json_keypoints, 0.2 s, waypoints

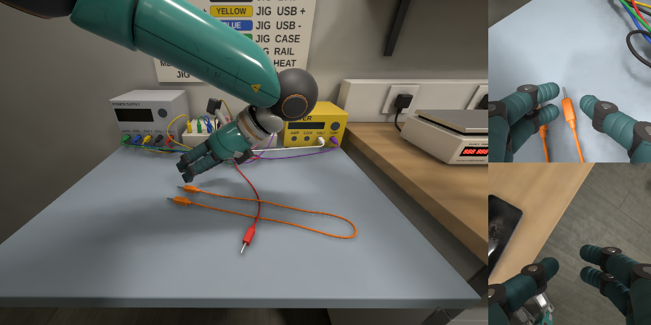R 451 -420 232, 14 -31 -94, -51 -84 20, 19, tips 0 -19 146, 12 18 147, -12 17 147. L 452 263 49, -12 73 -67, 94 -12 -31, 18, tips 0 18 145, 12 -17 146, -12 -17 147. Base. Head 24 31. Camera 190 37 267, 78 35 -52, 41 -91 0
{"right": {"points": [434.2, -382.5, 344.9, 460.7, -403.5, 228.1, 440.9, -436.3, 236.1], "thumb": [0.0, -18.8, 145.6], "index": [11.5, 17.5, 146.9], "middle": [-11.5, 17.4, 146.8]}, "left": {"points": [467.2, 175.1, 129.4, 470.6, 260.6, 43.1, 434.3, 265.3, 54.8], "thumb": [0.0, 18.2, 145.0], "index": [11.5, -17.5, 146.4], "middle": [-11.5, -17.3, 146.6]}, "base": [0.0, 0.0, 0.000], "head": [0.418, 0.542]}

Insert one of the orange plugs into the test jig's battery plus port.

{"right": {"points": [434.3, -382.4, 345.3, 461.0, -403.3, 228.5, 441.0, -436.3, 236.5], "thumb": [0.0, -18.3, 145.2], "index": [11.5, 17.3, 146.3], "middle": [-11.5, 17.3, 146.9]}, "left": {"points": [466.9, 175.3, 129.5, 470.4, 260.5, 42.9, 434.1, 265.3, 54.7], "thumb": [0.0, 18.3, 145.1], "index": [11.5, -17.3, 146.3], "middle": [-11.5, -17.5, 146.6]}, "base": [0.1, 0.0, -0.001], "head": [0.415, 0.544]}
